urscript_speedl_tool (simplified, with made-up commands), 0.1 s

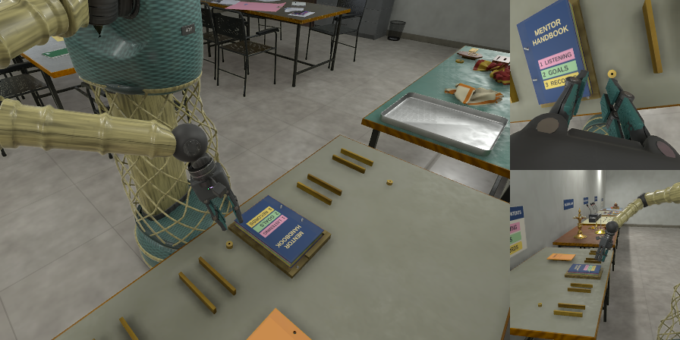R -66 573 544, 36 93 -9, -91 33 -26, 34. Base. Camera 653, 0 61 79, 100 0 0

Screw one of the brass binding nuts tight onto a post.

speedl(in_tool([0.043, 0.020, 0.008, -0.36, -0.31, -0.52]), a=5)
rq_move(179)
set_base([0.000, 0.000, 0.00])
